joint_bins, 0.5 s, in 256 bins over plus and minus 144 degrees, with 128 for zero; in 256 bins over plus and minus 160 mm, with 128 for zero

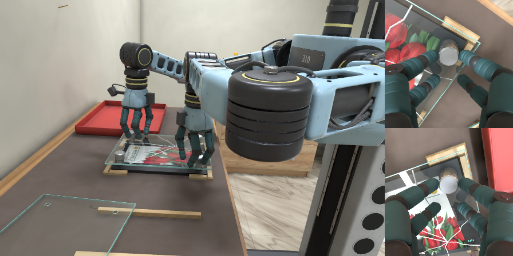R joints 69 14 -59 74 62 -107 158, 541 -71 818, 0 0 -100, -32 -95 0, 23, tips 18 -19 132, 19 20 131, -19 20 131, -19 -19 131. L joints 85 36 -87 119 -94 92 -159, 376 75 817, 0 0 -100, -46 89 0, 24, tips 19 20 131, 19 -20 131, -19 -20 130, -19 20 130. Torso joints 561. Base. Camera 409 670 1118, -4 -94 -35, -100 2 7

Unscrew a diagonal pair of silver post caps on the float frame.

130 131 125 129 132 130 85 10 129 138 124 128 114 121 128 114 122 128 142 122 127 130 129 131 127 129 172 10 128 120 124 128 141 122 128 141 123 128 116 122 128 128 128 128
